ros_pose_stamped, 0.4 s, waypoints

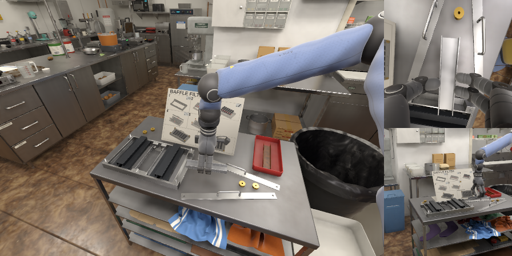R 628 -153 78, -1 1 -100, -95 32 1, 28, tips 0 -27 159, 15 24 160, -15 24 160. Head -9 35. Camera 143 -19 635, 80 -12 -58, -15 -99 0
pose: {position: {x: 0.6282, y: -0.1531, z: 0.0777}, orientation: {x: 0.581, y: -0.814, z: -0.007, w: 0.003}}
gripper: {position: 0.0279}
thumb: {thumb_x: 0.0000, thumb_y: -0.0266, thumb_z: 0.1590}
index: {index_x: 0.0152, index_y: 0.0239, index_z: 0.1602}
middle: {middle_x: -0.0152, middle_y: 0.0238, middle_z: 0.1603}
head: {pan: -0.154, tilt: 0.617}

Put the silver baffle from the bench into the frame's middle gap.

pose: {position: {x: 0.6751, y: -0.0657, z: 0.0926}, orientation: {x: 0.761, y: -0.649, z: -0.004, w: 0.002}}
gripper: {position: 0.0130}
thumb: {thumb_x: 0.0000, thumb_y: -0.0207, thumb_z: 0.1565}
index: {index_x: 0.0152, index_y: 0.0190, index_z: 0.1583}
middle: {middle_x: -0.0152, middle_y: 0.0189, middle_z: 0.1583}
